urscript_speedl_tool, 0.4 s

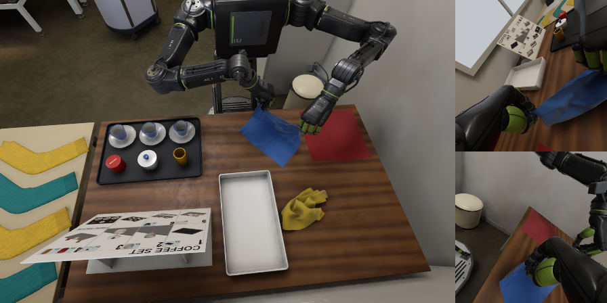R 147 674 560, 2 100 0, 100 -2 1, 0, tips 16 43 123, 21 55 126, 4 52 124, -12 49 122, -28 51 109. L 289 647 420, 3 100 -9, 70 4 71, 0, tips 15 -44 123, 22 -54 126, 4 -50 124, -13 -47 122, -28 -49 110. Base. Camera 802, 1 90 44, 100 -1 0

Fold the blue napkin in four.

speedl(in_tool([0.034, 0.036, 0.052, 0.03, 0.01, 0.00]), a=5) # right
rq_move(255) # right
set_thumb([0.000, 0.000, 0.000]) # right
set_index([0.000, 0.000, 0.000]) # right
set_middle([0.000, 0.000, 0.000]) # right
set_ring([0.000, 0.000, 0.000]) # right
set_little([0.000, 0.000, 0.000]) # right
speedl(in_tool([0.004, 0.054, 0.047, 0.00, 0.00, 0.00]), a=5) # left
rq_move(255) # left
set_thumb([0.000, 0.000, 0.000]) # left
set_index([0.000, 0.000, 0.000]) # left
set_middle([0.000, 0.000, 0.000]) # left
set_ring([0.000, 0.000, 0.000]) # left
set_little([0.000, 0.000, 0.000]) # left
set_base([0.000, 0.000, 0.000])
